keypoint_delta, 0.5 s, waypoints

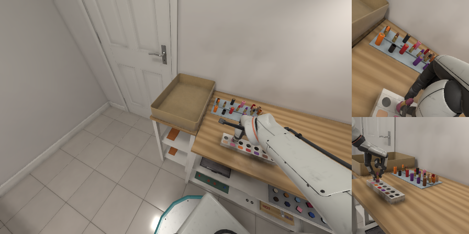R 319 541 339, 3 100 4, 55 -5 83, 1, tips 22 50 176, 23 81 178, 10 64 89, -14 61 79, -31 59 72. Base. Camera 611, 0 75 66, 100 0 0

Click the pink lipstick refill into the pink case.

R500510499503499504498499497t503521493i504478491m500499500r500500499l501500501 B500500500
